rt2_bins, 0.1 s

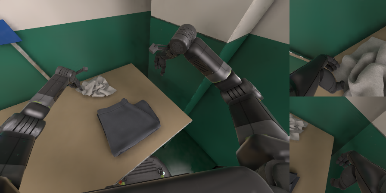R 543 -159 222, 0 1 -100, 99 17 0, 49, tips 15 15 125, 21 79 126, 4 79 126, -13 80 122, -28 82 109. L 671 401 25, 0 0 -100, -82 -58 0, 44, tips 15 -17 124, 21 -76 125, 4 -76 125, -12 -77 122, -27 -79 110. Base. Head -8 48. Camera 99 -10 556, 62 -9 -78, -14 -99 1

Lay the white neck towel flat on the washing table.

0 128 128 128 128 128 128 124 128 128 128 128 128 128 128 128 128 128 128 128 128 128 128 128 128 126 128 128 128 138 128 128 128 128 128 128 128 128 128 128 128 128 128 128 128 128 128 128 128 128
